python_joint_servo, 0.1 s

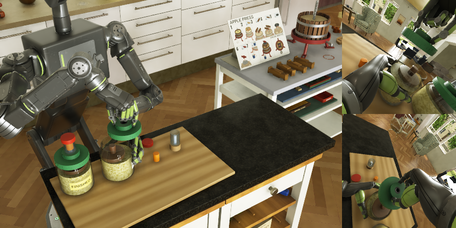R joints 84 37 -52 96 -105 89 -162, 534 -132 221, 1 0 -100, 82 57 0, 29, tips 15 17 124, 15 76 126, 6 45 63, -10 42 56, -22 41 51. L joints 34 10 -59 105 -16 -47 124, 506 -144 80, 33 -90 -27, -94 -32 -10, 96, tips 16 16 122, 21 -109 123, 4 -102 125, -13 -99 121, -28 -104 102. Torso joints 430. Base. Camera 1318 -705 888, -59 59 -56, 71 70 -2
right.servo_j([1.463, 0.637, -0.912, 1.675, -1.841, 1.558, -2.828])
right.gripper.move(0.029)
right.move_thumb(0.015, 0.017, 0.124)
right.move_index(0.015, 0.076, 0.126)
right.move_middle(0.006, 0.045, 0.063)
right.move_ring(-0.010, 0.042, 0.056)
right.move_little(-0.022, 0.041, 0.051)
left.servo_j([0.598, 0.173, -1.031, 1.840, -0.275, -0.818, 2.159])
left.gripper.move(0.096)
left.move_thumb(0.016, 0.016, 0.122)
left.move_index(0.021, -0.109, 0.123)
left.move_middle(0.004, -0.102, 0.125)
left.move_ring(-0.013, -0.099, 0.121)
left.move_little(-0.028, -0.104, 0.102)
torso.move(0.430)
base.move(0.000, 0.000, 0.000)

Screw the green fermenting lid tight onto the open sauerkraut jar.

right.servo_j([1.361, 0.724, -0.858, 1.784, -1.804, 1.544, -2.879])
right.gripper.move(0.014)
right.move_thumb(0.016, 0.039, 0.120)
right.move_index(0.017, 0.053, 0.120)
right.move_middle(0.007, 0.045, 0.063)
right.move_ring(-0.011, 0.042, 0.057)
right.move_little(-0.021, 0.041, 0.051)
left.servo_j([0.597, 0.171, -1.033, 1.836, -0.277, -0.816, 2.159])
left.gripper.move(0.091)
left.move_thumb(0.014, -0.004, 0.126)
left.move_index(0.021, -0.094, 0.127)
left.move_middle(0.004, -0.093, 0.126)
left.move_ring(-0.012, -0.096, 0.122)
left.move_little(-0.028, -0.106, 0.101)
